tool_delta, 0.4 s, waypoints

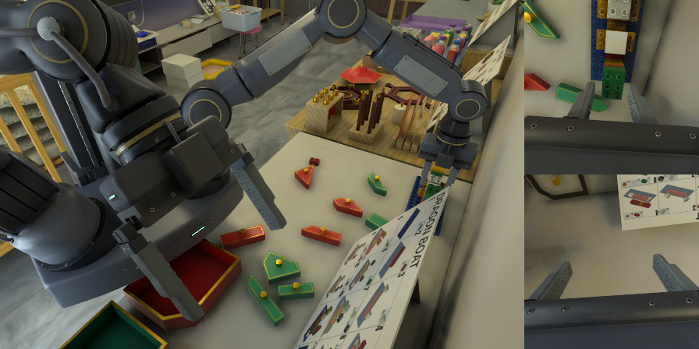R -33 255 197, 51 77 -38, 60 0 80, 110. L 412 558 642, 0 100 0, 87 0 -50, 44. Base. Camera 692, -2 63 78, 100 3 0

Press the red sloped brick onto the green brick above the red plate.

R500500500 L520439482500500497495 B500500500
